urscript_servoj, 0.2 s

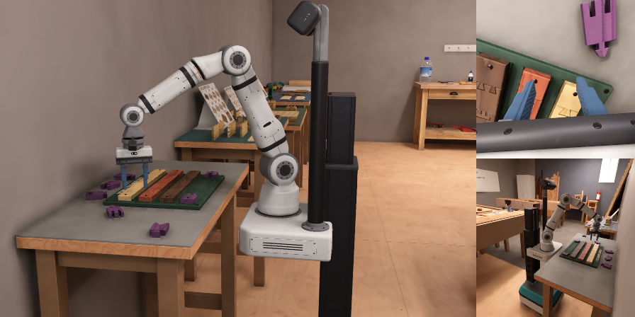R joints -28 18 104 0 58 -88, 495 233 75, 0 -1 -100, 90 44 0, 54. Torso joints 388. Base. Camera -129 1768 505, 18 -96 -21, -98 -18 0
servoj([-0.4938, 0.3223, 1.8177, -0.0055, 1.0051, -1.5287])
rq_move(130)
set_torso([0.388])
set_base([0.000, 0.000, 0.0000])

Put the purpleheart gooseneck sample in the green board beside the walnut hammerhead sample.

servoj([-0.5742, 0.4262, 1.6749, -0.0027, 1.0348, -1.5370])
set_base([0.000, 0.000, -0.0001])
